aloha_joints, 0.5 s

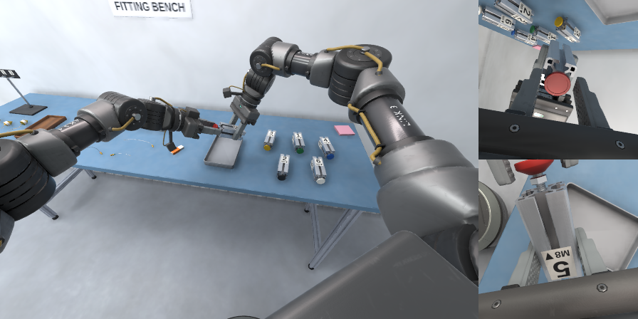R joints 102 34 -105 65 -67 32 35, 660 -268 980, 8 44 -89, 100 2 10, 40. L joints 89 -3 -92 51 -32 27 -106, 656 -197 1024, 6 -86 -50, 100 7 0, 40. Torso joints 697. Camera 125 -36 1398, 65 -31 -69, -43 -90 0
[1.560, -0.059, -1.598, 0.899, -0.562, 0.466, -1.851, 0.36, 1.778, 0.592, -1.829, 1.130, -1.169, 0.556, 0.616, 0.36, 0.697]

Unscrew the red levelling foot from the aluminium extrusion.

[1.613, -0.053, -1.762, 0.935, -0.388, 0.513, -2.243, 0.21, 1.779, 0.593, -1.828, 1.131, -1.170, 0.556, 0.617, 0.00, 0.697]
